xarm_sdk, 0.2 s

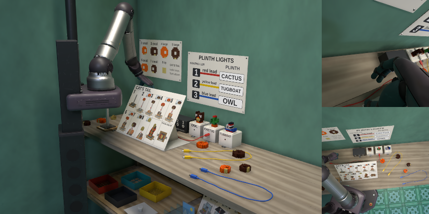R 377 349 184, -11 7 -99, 92 -38 -13, 43, tips 15 18 124, 23 76 125, 6 76 125, -10 40 66, -22 39 60. Base. Camera -136 -1596 602, 29 93 -24, 95 -30 0
arm.set_servo_cartesian([377.0, 348.9, 183.5, -172.4, -1.5, 67.5])
arm.set_gripper_position(379)
arm.move_thumb(14.9, 18.0, 124.2)
arm.move_index(23.4, 75.9, 125.0)
arm.move_middle(6.1, 75.8, 125.1)
arm.move_ring(-9.8, 40.1, 66.0)
arm.move_little(-21.5, 39.0, 59.7)
base.move(0.0, 0.0, 0.0)

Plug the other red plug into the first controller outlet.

arm.set_servo_cartesian([348.9, 396.6, 170.9, -175.8, -1.8, 77.9])
arm.set_gripper_position(382)
arm.move_thumb(14.9, 17.4, 124.3)
arm.move_index(23.3, 75.1, 125.5)
arm.move_middle(6.1, 75.6, 125.0)
arm.move_ring(-9.9, 39.6, 66.0)
arm.move_little(-21.1, 38.5, 59.5)
base.move(0.2, 0.2, 0.0)
